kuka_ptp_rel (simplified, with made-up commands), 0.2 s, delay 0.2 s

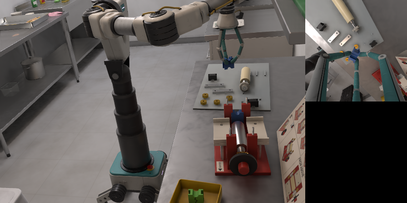R joints 95 40 -85 91 -87 97 -60, 539 -130 193, 0 1 -100, 37 -93 -1, 21, tips 0 -24 200, 12 7 198, -9 8 199. Torso joints 386. Base. Camera 590 -1459 727, -26 85 -46, 97 22 -13

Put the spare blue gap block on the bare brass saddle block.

PTP_REL {A1 0.81, A2 4.32, A3 0.03, A4 -1.65, A5 0.00, A6 0.90, A7 -4.20}
GRIP(5.6)
